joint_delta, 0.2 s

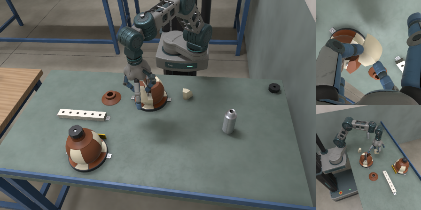R joints -51 82 24 77 8 80 45, 517 -95 1044, -4 0 -100, 12 -99 0, 35, tips 0 -26 157, 100 0 155, 0 28 157, -98 0 156. Torso joints 592. Base. Camera 1253 166 1785, -65 -17 -74, -16 98 -9

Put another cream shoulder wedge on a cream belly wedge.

R458566455579521477521485t500509496i498500501m500485494r499500500 B500500500
